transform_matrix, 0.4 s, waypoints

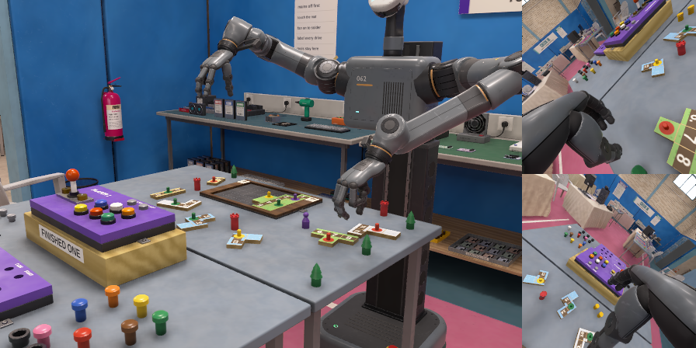R 541 -340 379, 5 0 -100, 100 0 5, 96, tips 17 -13 122, 29 106 123, 6 107 125, -13 40 67. L 592 173 121, 0 -1 -100, -94 33 -1, 35, tips 17 -21 123, 26 -73 125, 6 -72 125, -13 -40 66. Base. Camera 1618 742 511, -74 -62 -25, -64 77 0
right matrix: 0.001 0.999 0.051 0.541 1.000 -0.001 -0.002 -0.340 -0.002 0.051 -0.999 0.379; gripper: 0.096; thumb: 0.017 -0.013 0.122; index: 0.029 0.106 0.123; middle: 0.006 0.107 0.125; ring: -0.013 0.040 0.067
left matrix: -0.333 -0.943 0.004 0.592 -0.943 0.333 -0.008 0.173 0.006 -0.007 -1.000 0.121; gripper: 0.035; thumb: 0.017 -0.021 0.123; index: 0.026 -0.073 0.125; middle: 0.006 -0.072 0.125; ring: -0.013 -0.040 0.066
base: 0.000 0.000 0.000

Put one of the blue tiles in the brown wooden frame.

right matrix: 0.176 0.977 0.116 0.659 0.984 -0.179 0.013 -0.350 0.034 0.112 -0.993 0.268; index: 0.029 0.106 0.124; ring: -0.013 0.040 0.068
left matrix: -0.333 -0.943 0.004 0.592 -0.943 0.333 -0.008 0.173 0.006 -0.006 -1.000 0.120; thumb: 0.016 -0.021 0.123
